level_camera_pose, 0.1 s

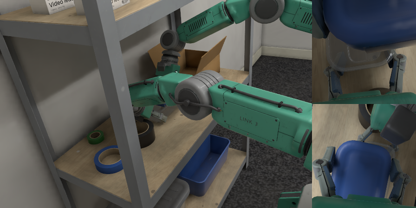R -46 552 966, -28 86 -42, -83 -1 55, 100. L -86 627 969, 37 74 55, 83 -1 -55, 75. Base. Camera 643, -7 51 86, 99 13 0
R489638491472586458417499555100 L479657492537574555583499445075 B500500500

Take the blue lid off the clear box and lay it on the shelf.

R500638487472587458416500555069 L478657492537574555583499445115
